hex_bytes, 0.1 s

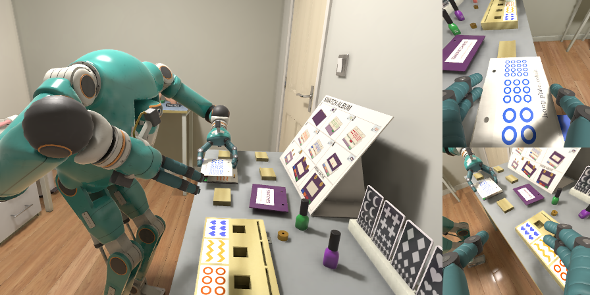R -80 210 464, 47 56 68, 82 1 -57, 83, tips 0 -51 145, 12 49 147, -12 49 147. L -4 329 846, -3 57 -82, -99 8 9, 101, tips 0 60 145, 12 -58 147, -12 -59 146. Base. Camera 388, 1 31 95, 100 -3 0

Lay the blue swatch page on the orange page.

80080080080080080057B80080080080080080080080080079782478880080080035C800800800800800800800800800800800800
